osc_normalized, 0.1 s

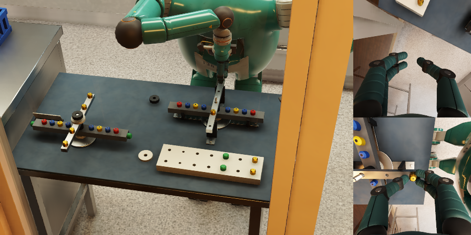R 277 20 99, 0 0 -100, -100 -4 0, 13, tips 0 -15 145, 12 15 146, -12 15 146. L 555 296 152, 4 0 -100, -94 -34 -3, 19, tips 0 19 145, 12 -17 147, -12 -17 146. Base. Camera 1830 212 1303, -73 -17 -66, -19 98 -4

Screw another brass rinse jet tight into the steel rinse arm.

[0.000, 0.000, 0.002, 0.000, 0.000, 0.306, 0.79, 0.000, 0.000, 0.000, 0.000, 0.000, 0.000, 0.000, 0.000, 0.000, 0.000, 0.000, 0.000, 0.000, 0.000, 0.000, 0.70, 0.000, 0.000, 0.000, 0.000, 0.000, 0.000, 0.000, 0.000, 0.000, 0.000, 0.000, 0.000]
